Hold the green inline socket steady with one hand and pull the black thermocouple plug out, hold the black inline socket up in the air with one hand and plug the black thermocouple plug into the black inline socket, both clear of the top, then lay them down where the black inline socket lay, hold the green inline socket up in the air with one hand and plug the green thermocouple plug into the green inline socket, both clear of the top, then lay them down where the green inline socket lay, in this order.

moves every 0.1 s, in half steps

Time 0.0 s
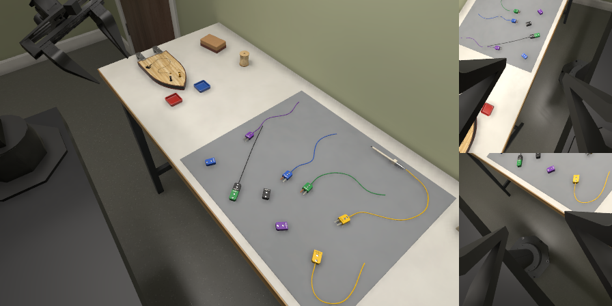C551 R509598261497575566600502502066 L447574359564571472441523423066

R500486506504500499466 L503492500500500497466
R500488511504496496500 L508492500504504496500
R496488523506488489500 L516492499509512492500
R493492537506476478500 L526498498519528488500
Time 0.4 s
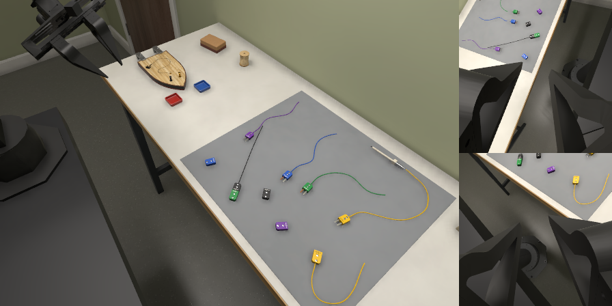C551 R509599262498575566600498506032 L447574358564572471438525426032

R491496552507464466500 L534504495527544485500
R492502562504454455500 L544508494535556481500
R494508566503448448500 L550510495537564481500
R495510571503444445500 L553510495537566479500
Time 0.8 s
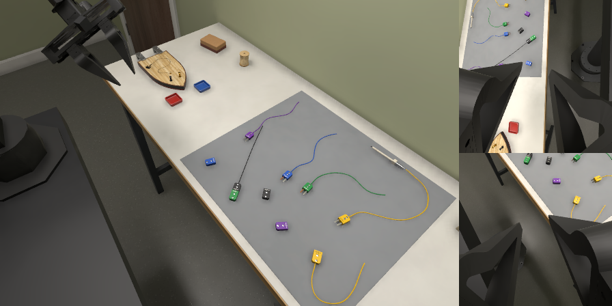C551 R508602270499576565591474531032 L453578357559573465421543457032

R493512572502442443500 L553512492536568477500
R492512573502442443500 L553514489535570476500
R489512576502442443500 L554514488536574474500
R489510576502442443500 L554514488535574473500
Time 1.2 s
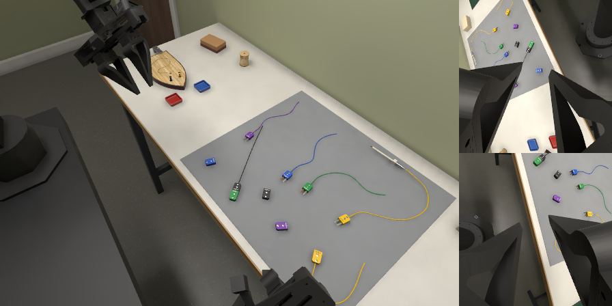C551 R507607280502576564563449558032 L461583356552574457419558502032

R489508576502444443500 L553512492532572470500
R489506576502446443500 L551512493529570470500
R490508578500446442500 L550512492528570468500
R489510579499444441500 L551514488526570470500
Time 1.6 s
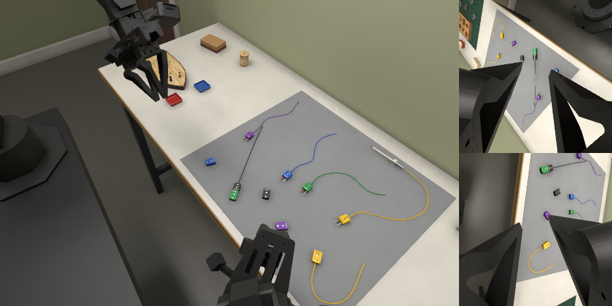C551 R506611291507576564523436573032 L468587355544575450439565545032

R490510578499442441500 L554512488525570468500
R489508576498444442500 L554512488524570467500
R490506575499446443500 L553514489522572465500
R489506576499448443500 L550514489521572464500
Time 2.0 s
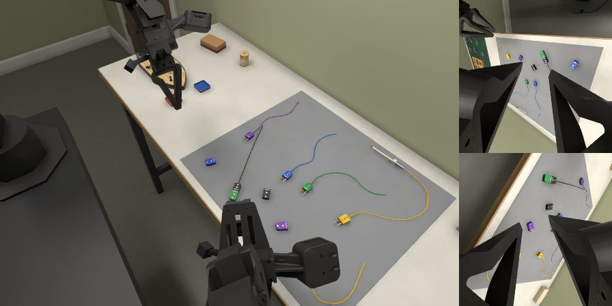C551 R505615302511576564477439576032 L475591353535575444476565572032

R489506576498446442500 L550512489521572464500
R486506579496446440500 L550512489520570462500
R486508579498446439500 L551514488518570461500
R483508579498448439500 L551516488514570459500
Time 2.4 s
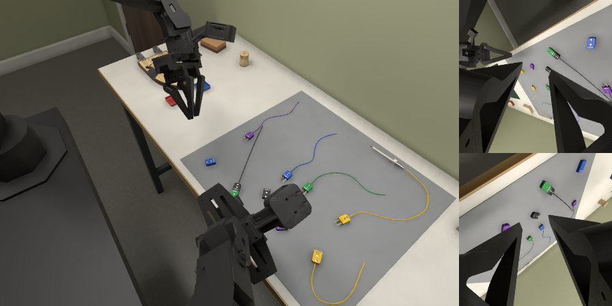C551 R504620313516574566436457564032 L482595351527575440521557580032

R483506579498448439500 L551518488513572461500
R483504576496450440500 L551518488511572459500
R485502572496452443500 L553518486510574455500
R488500563496460452500 L553516486509574454500
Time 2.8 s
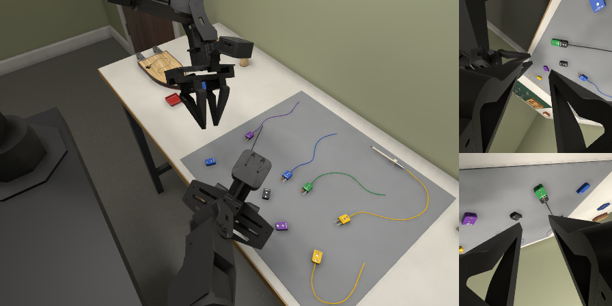C551 R501625324521571567410487542032 L490601349517574435564542564032

R491494552498470463500 L553516486506574453500
R493488537502482476500 L551514488503572456500
L550514489503570456500
L550512489500568456500
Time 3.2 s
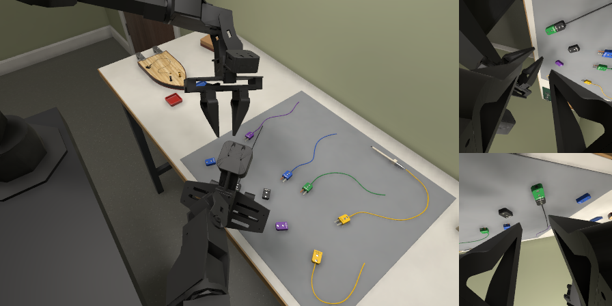C551 R501627328523569568405500533032 L497605347507572431592521532032

R495474513 L547510489500566456500
R497474511504498499500 L540506490498558460500
R495476510 L531502493498544469500
L521498494499528479500
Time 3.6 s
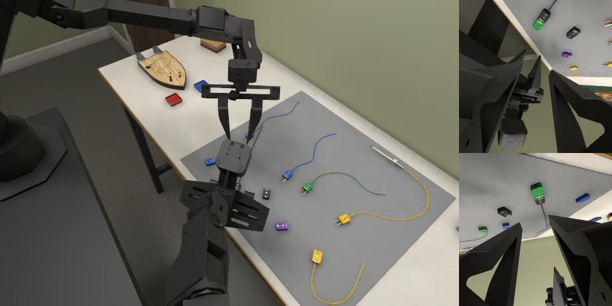C551 R501627328524569568405501532032 L503609346499571430600502501032

L516492496499514487500
hold
hold
hold
R497482514
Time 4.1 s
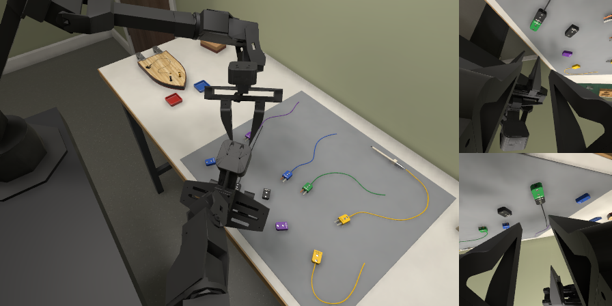C551 R501627328524569568405501532032 L503610346498571429600500497032

R497490520504498499500
R496504525503498497500
R495518530502498496500
R493524531502498496500
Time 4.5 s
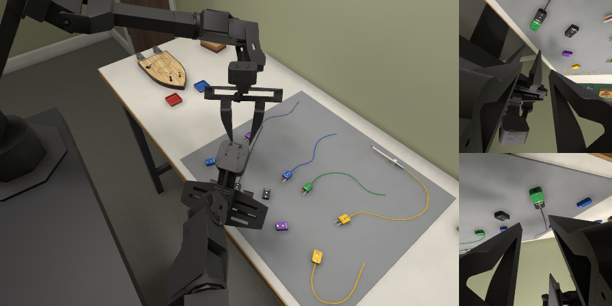C551 R501630330524569568405502531032 L503610346498571429600500497032

R491522528
R489514527506498497500
R489504524
R494494520
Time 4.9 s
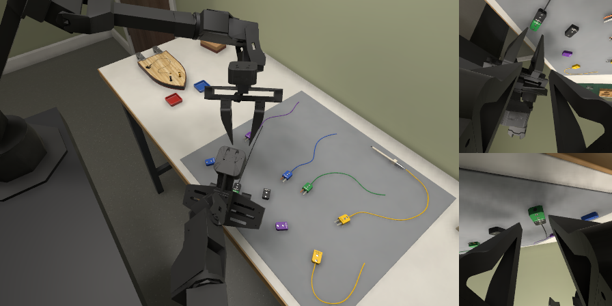C551 R500637333525569567405504530032 L503610346498571429600500497032

R498486516
R501480513
hold
hold
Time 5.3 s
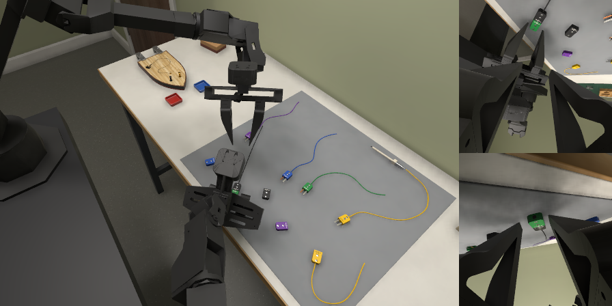C551 R500639334525569568405505530032 L503610346498571429600500497032

hold
R501474513506500500468
hold
hold
hold
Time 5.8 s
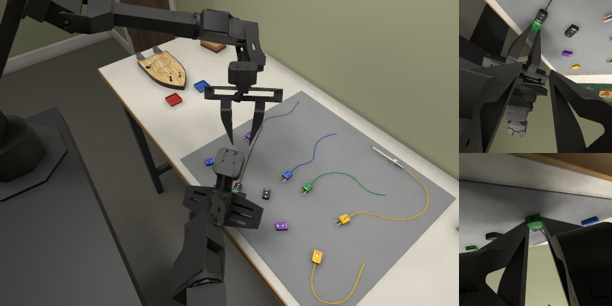C551 R500639334525569568405505530015 L503610346498571429600500497032

R501458510507500502500
R501428513508500500500
R501398513510500502500
R501370513
R500350514513496502500
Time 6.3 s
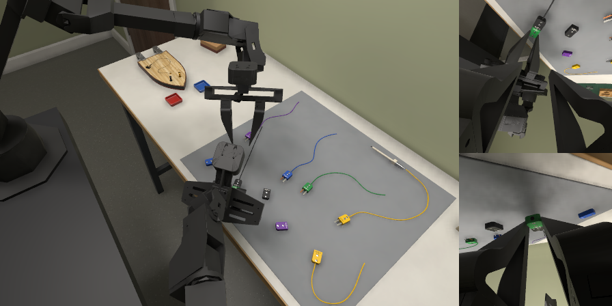C551 R500633334525570568405505529015 L503610346498571429600500497032

R501354513513488502500
R501370510511476503500 L503480497
R503386509508464503500 L499470496497500491500
R504398507510462505500 L492468494495500491500
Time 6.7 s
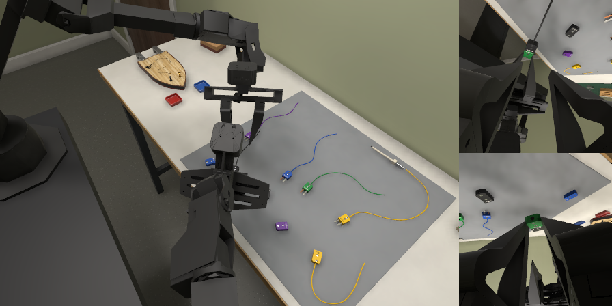C551 R499622334514570570401506513015 L503610345498570429600500497032

R504410507510468505500 L486470491495498491500
R503420509511480506500 L487468495495498491500
R497430508511490506500
L500468500
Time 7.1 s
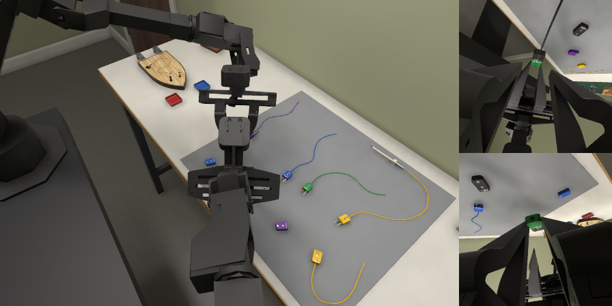C551 R500620334504570571400505501015 L500611344498568427600500497032

hold
hold
hold
L504486493500498494500
L505506487499498499500
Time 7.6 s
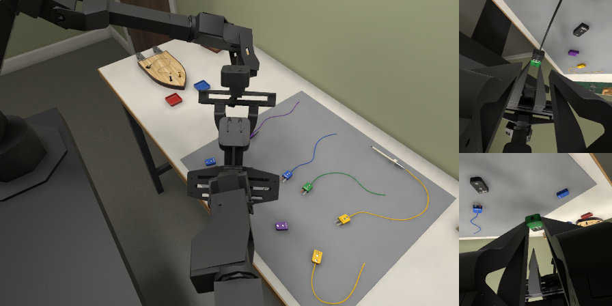C551 R500620334504571571400504501015 L500611344498568427600500498032

L505518476499496499500
L505524468497496500500
L504526463
L504520466
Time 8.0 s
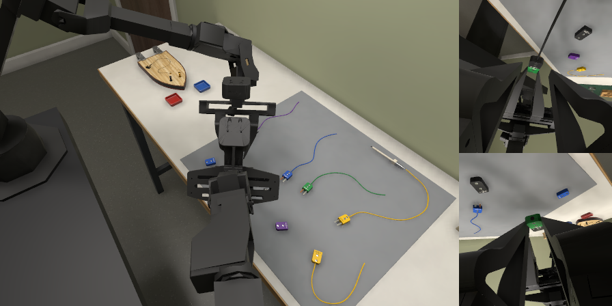C551 R500620334504571571400504501015 L501615341499568426600501500032

L502512476499498499500
L503504483
hold
hold
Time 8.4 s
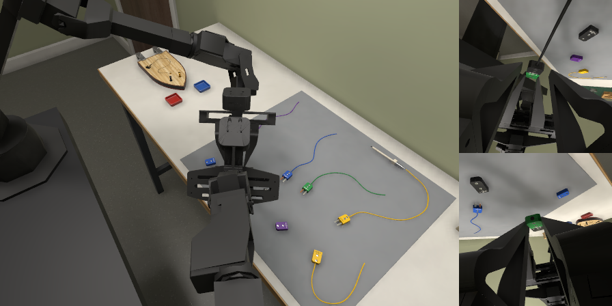C551 R500620334504570571400504501015 L501618338500567426600501500032

hold
L502492496499500499468
hold
hold
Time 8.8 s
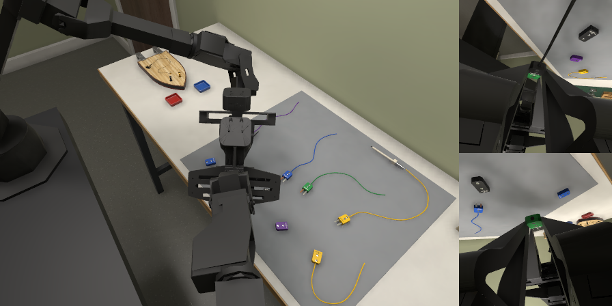C551 R500620334504571571400504502015 L501618338500567426600501501015

L502492496
R495436510 L503492500
R493446507508498500500 L505484517500496494500
R490458504506498500500 L509478536502492493500
R489464502503498500500 L511476556503488492500
R487466501 L513476573506484492500
R486468500501500501500 L514476588506480492500
L515476595
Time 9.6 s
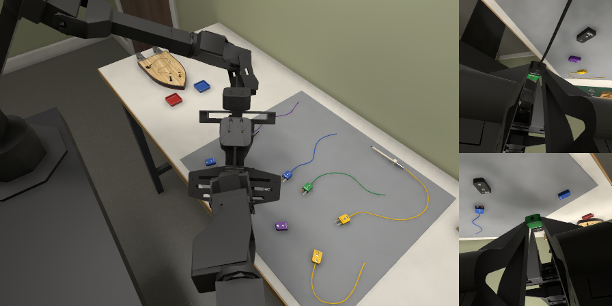C551 R500620333504572570400504502015 L501618340501568427600501502015

R487464504504498502500 L513476584504486493500
R490456510508498500500 L507472540500500494500
R497450514511498500500 L506472483499514496500
R502446517514500500500 L504478461497518497500
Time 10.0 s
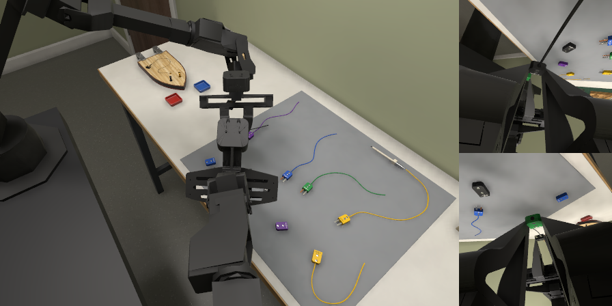C551 R499620333504572569400504501015 L501617348503568427600500505015

L504484469
L506486486499506496500
hold
hold
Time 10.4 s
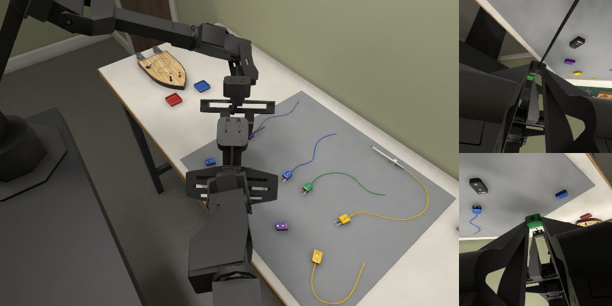C551 R499620334504571570400504501015 L501617345500568426600501501015

R503478509508506500500 L507474507500498492500
R501504507506512500500 L504464513500494492500
R500534508506524500500 L495464515500478492500
R496562507506530497500 L485462514502462493500
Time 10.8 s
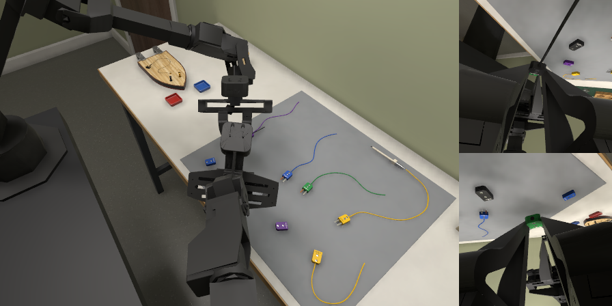C551 R501625334510571570401502512015 L500617346504567426600501506015

R491564508507528496500 L479464504502444493500
R488548511507520493500 L472470493502434496500
R491530514507512493500 L465474486502428496500
R497516514507506496500 L462476486502428496500
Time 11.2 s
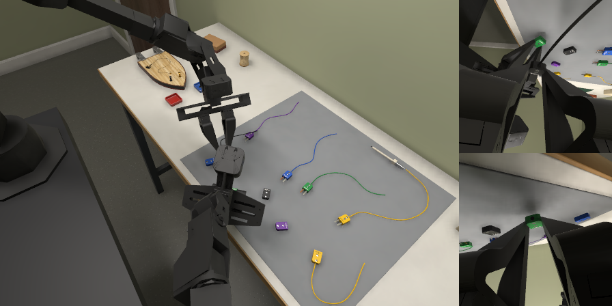C551 R499637333520570569403504525015 L495617346529568433591502541015

R500502514 L468476486502442496500
R500492514 L478478488502458496500
L490478493502476496500
hold
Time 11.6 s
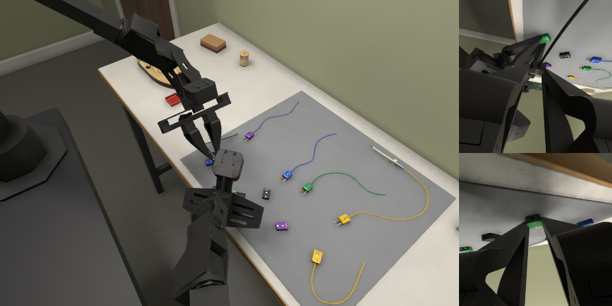C551 R499639334521569569403505525015 L490617344543569442580502560015

L504476499500494494500
L504476499
hold
R498480510506498500513
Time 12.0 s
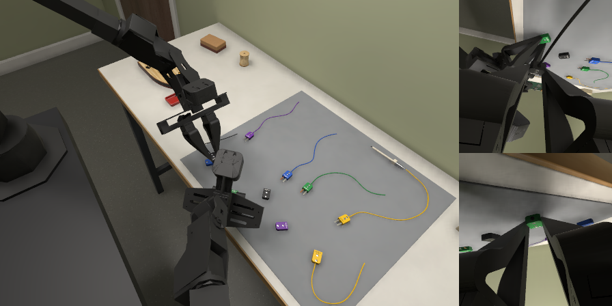C551 R499639334521569569403505525015 L490617344543569442579502562015

R500468511507500502500
R500454514508500500500
R501440513
R501430513510500502500
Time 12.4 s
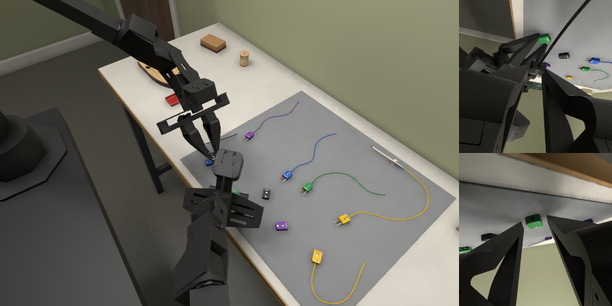C551 R499639334521569569403505525028 L490617344543569442579502562015

R501416507
R504404502
R523398498
R545402499510498502504
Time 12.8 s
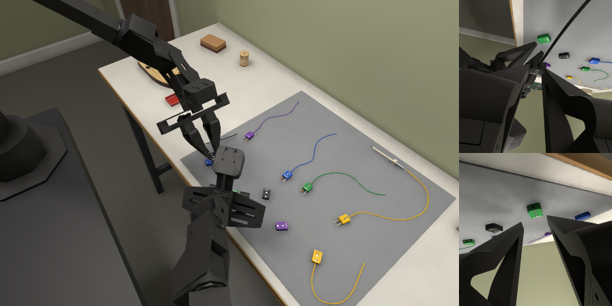C551 R500635332520569569403504524028 L490617344543569442579502562015

R573410502507496502500
R596416506506498503500
R592420510507500504500
R572422515
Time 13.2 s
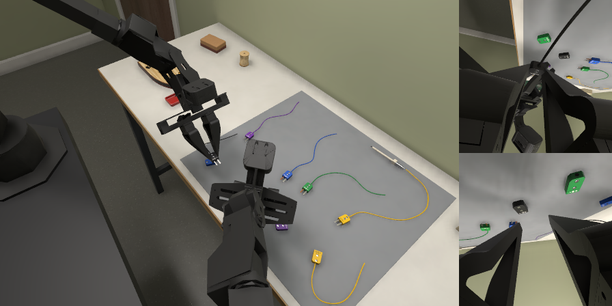C551 R514631331519571568403505522032 L490617344543569442579502562015

R538426514
R509428516
hold
R495426518513498502500
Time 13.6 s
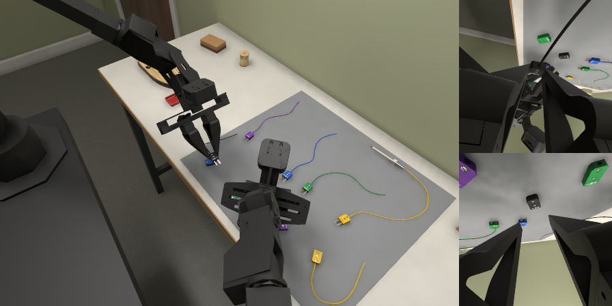C551 R517631331519572567403504522032 L490617344543569442579502562015

hold
hold
R501460518510500502500
R504490519506500500500
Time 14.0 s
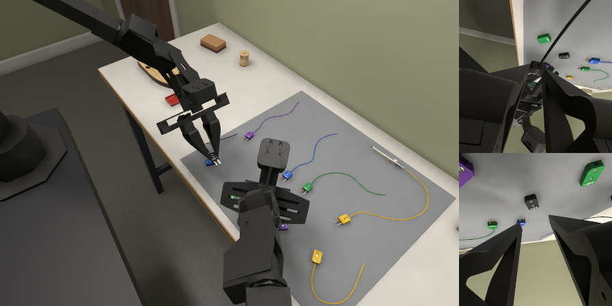C551 R517630331518572567402503522032 L490617344543569442579502562015

R505510526
R505530528
R506520527504498499500
R506504524
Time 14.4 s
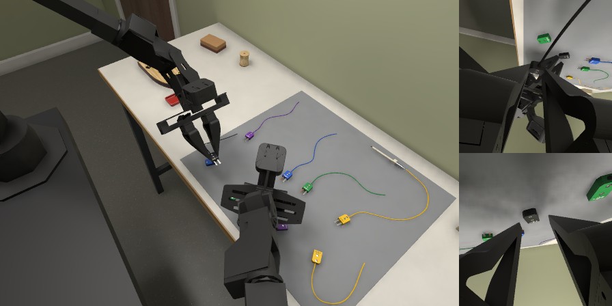C551 R516638334517572567402504521032 L490617344543569442579502562015

R506492521
R508486520507502502500
hold
hold
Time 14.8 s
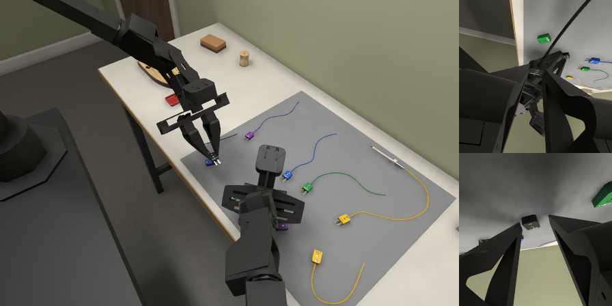C551 R517640335517572567402504521032 L490617344543569442579502562015

hold
hold
R505474511506500500468
hold
hold
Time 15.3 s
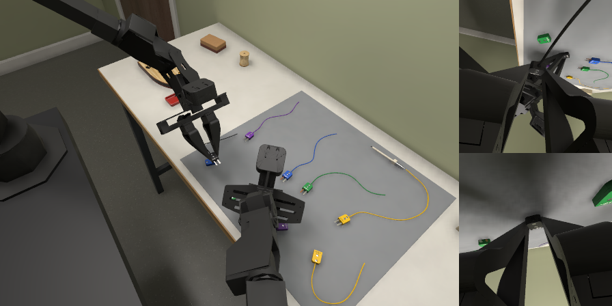C551 R517640335517572567402504521015 L490617344543569442579502562015

hold
R505470511
R508446512508502500500
R509420513508500500500
R500396508511490500500
R487376504511474500500
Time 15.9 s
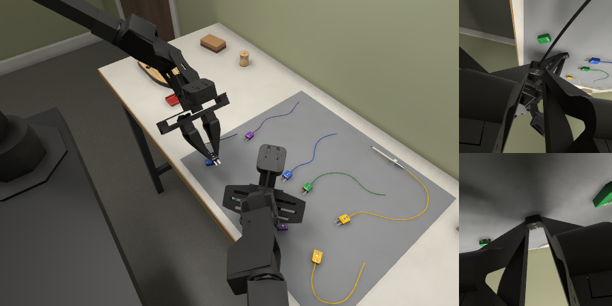C551 R517639335516573567402504519015 L490617344543569442579502562015

R476370495513458502500
R469380488511448503500 L507476499
R464390479511442506500 L516480491
R460392475510438507500 L528482480
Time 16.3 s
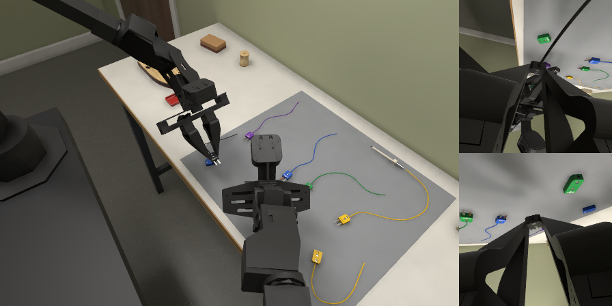C551 R512628331496573568401506488015 L490617344543569442579502562015

R456386473510432507500 L542482460
R453384473508430509500 L555482448499500496500
R458410476505440509500 L554484447
R468438483505456509500 L545486455
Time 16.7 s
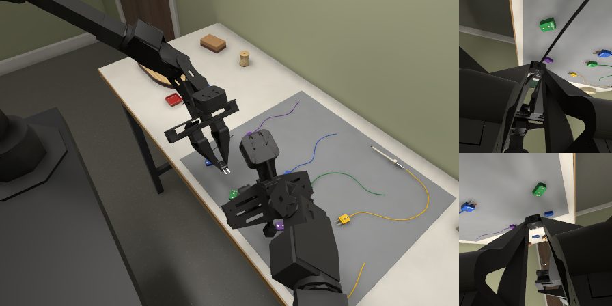C551 R505621325468573560413504450015 L496616337543569442579503562015

R482450495505476506500 L533488474
L522488488
R497464508
hold
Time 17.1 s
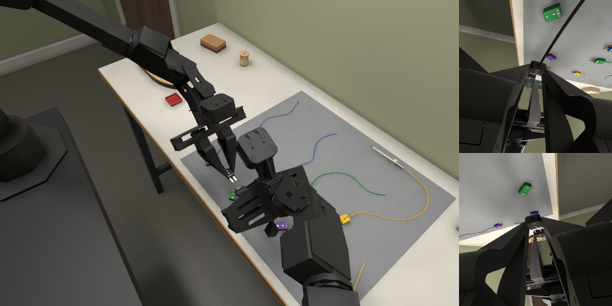C551 R502619323461573556419501441015 L498617333543569442579502561015

hold
L516486496500496497500
L517486492
L517488486500494497500
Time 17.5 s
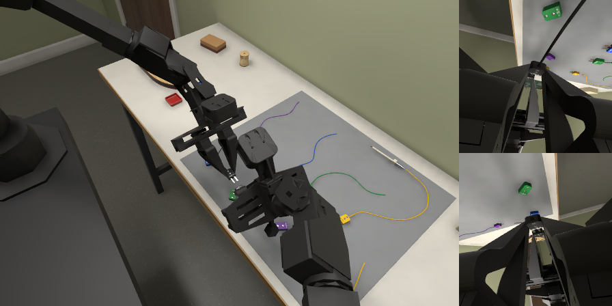C551 R502619323461573556419501441015 L499617333544569442578503563015

L518488484500496497500
hold
hold
hold
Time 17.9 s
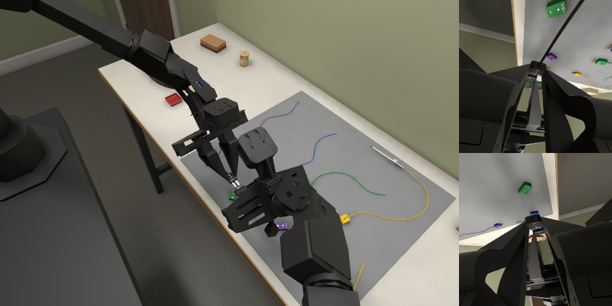C551 R502619323461573556419501441015 L500617331544569443577504564015

hold
R497470511 L513484499
R494470511506498500500 L513484496
R491472511 L511484495
L512486492
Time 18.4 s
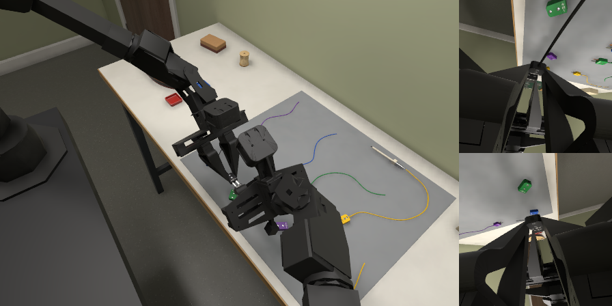C551 R502618324460573556419502441015 L500617331544569443577504564015

R488476508506498500500 L512486492
R486476508 L509486492
L509486492499502496500
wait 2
R491476508 L509484492
R498478510
R500480508504500502500 L509484489
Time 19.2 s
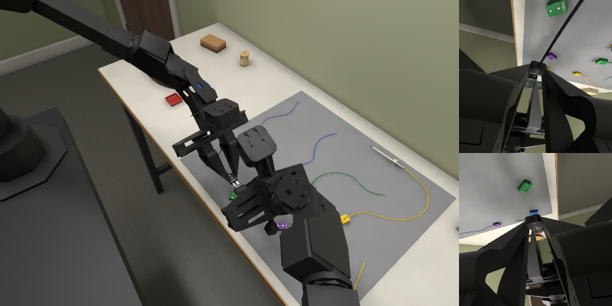C551 R502619324460573556420502440015 L500617331544569443577504564015

R501480507 L509486486
hold
R500478508
hold
hold
R494478508 L510484490
R490478507 L509484492
R486478505504498502500
R483480505 L509484489
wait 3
R486480505 L507484490
R487482507 L509484492
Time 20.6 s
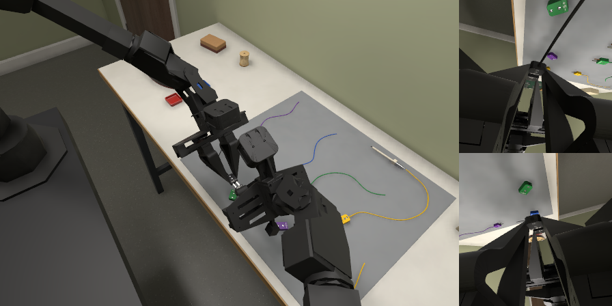C551 R502619324460573556420501441015 L500617330544569443577504564015

R484482507
R481484506 L509484489
R483482505
R484484504
hold
L507484490
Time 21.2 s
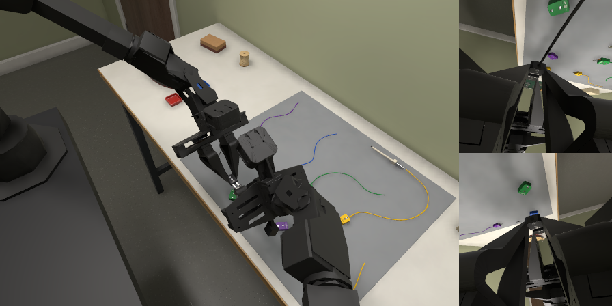C551 R502620324460573556420501441015 L500617330544569443577504564015

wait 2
R476470506506496500500 L508480482500502494500
R463456507508494500500 L508476471499506493500
R439452508508492500500 L506472453499510493500
R411448510511488500500 L501470436497512494500
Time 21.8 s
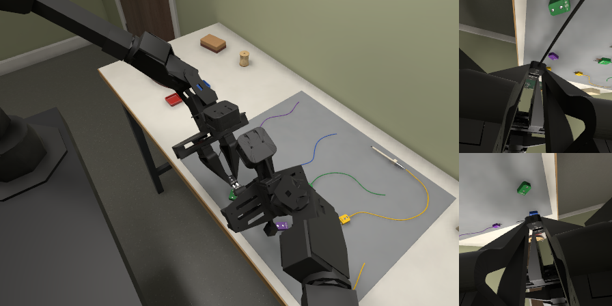C551 R501620324460573556420501441015 L500617329543570443577503563015

R384444510513484502500 L497466418496516493500
R361440510514480503500 L496462405495520491500
R358440510514480503500 L496460405
L496462405
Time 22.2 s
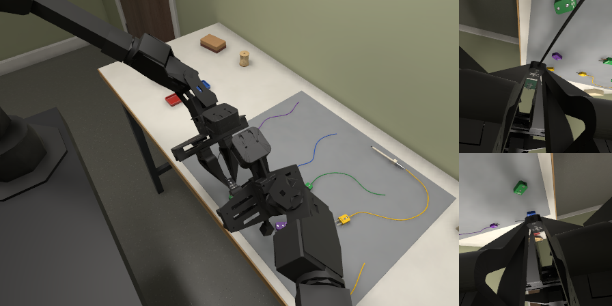C551 R500620324460573555420502440015 L499617328542570442578504562015

R365440508
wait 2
R402446510513486502500 L503464436496512493500
R442452511511490503500 L508466462497508491500
R481458509510496502500 L512470489499502493500
R518462508507502502500 L514474512499496493500
R525464506 L514474517
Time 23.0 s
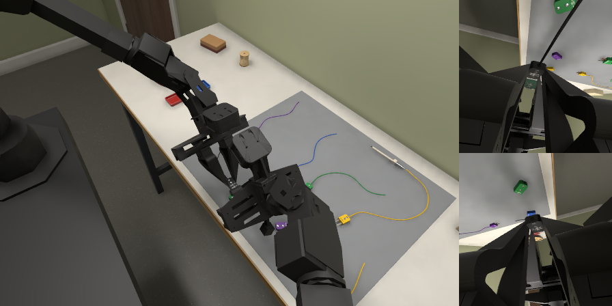C551 R500619324460573556420502440015 L499617328543569442578504562015

hold
R514464506 L511474509
R503462506507500499500 L513474502500498494500
R501462507 L511474500
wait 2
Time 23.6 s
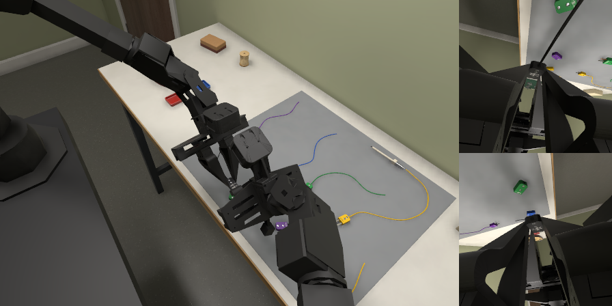C551 R500619324459572556420501440015 L499617328543569442578505563015

L511474500500500492513
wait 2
L511474500
L507474502500500494500
L501474501
